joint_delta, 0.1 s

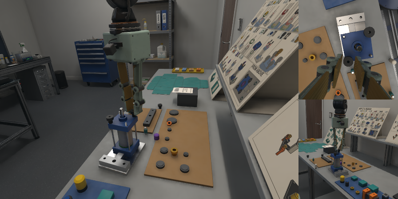R joints -14 29 114 0 37 -32, 684 161 987, 0 0 -100, -71 71 0, 31. Torso joints 99. Camera 707 -368 1248, 6 91 -42, 99 -9 -5

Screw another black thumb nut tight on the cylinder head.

R500500499500501290500
